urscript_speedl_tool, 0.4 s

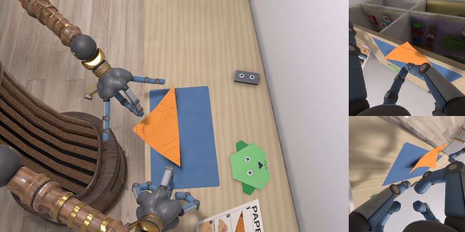R -71 984 287, 22 66 72, 19 -75 63, 15, tips 0 0 179, 34 0 132, 0 34 132, -34 0 132. L -188 1002 558, 53 71 -46, -57 71 42, 0, tips 0 8 179, 146 0 158, 0 -9 180, -146 0 158. Base. Camera 1077, -5 88 47, 100 6 0

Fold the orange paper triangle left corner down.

speedl(in_tool([-0.044, 0.016, 0.104, -0.10, -0.21, 0.21]), a=5) # right
rq_move(235) # right
set_thumb([0.000, 0.000, 0.000]) # right
set_index([0.000, 0.000, 0.000]) # right
set_middle([0.000, 0.000, 0.000]) # right
set_ring([0.000, 0.000, 0.000]) # right
speedl(in_tool([-0.003, -0.067, 0.094, 0.21, 0.49, 0.56]), a=5) # left
rq_move(254) # left
set_thumb([0.000, -0.005, 0.001]) # left
set_index([-0.023, 0.000, 0.018]) # left
set_middle([0.000, 0.004, 0.001]) # left
set_ring([0.029, 0.000, 0.022]) # left
set_base([0.000, 0.000, 0.000])
